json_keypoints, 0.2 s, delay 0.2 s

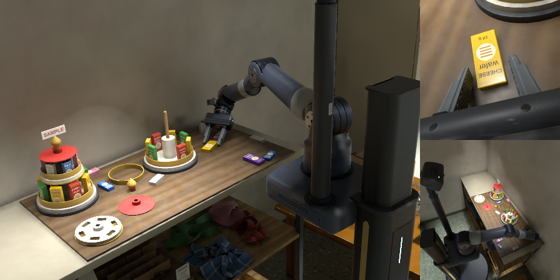R 616 54 25, -40 69 -60, 86 51 0, 50. Base. Camera -925 1080 890, 76 -50 -42, -57 -82 -6
{"arm": {"points": [664.5, -28.4, 97.5, 585.9, 36.7, 25.3, 646.3, 72.2, 25.6]}, "base": [0.0, 0.0, 0.000]}

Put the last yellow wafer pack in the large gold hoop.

{"arm": {"points": [663.7, -29.1, 98.2, 593.7, 41.3, 26.1, 637.9, 66.9, 26.3]}, "base": [0.0, -0.2, 0.000]}
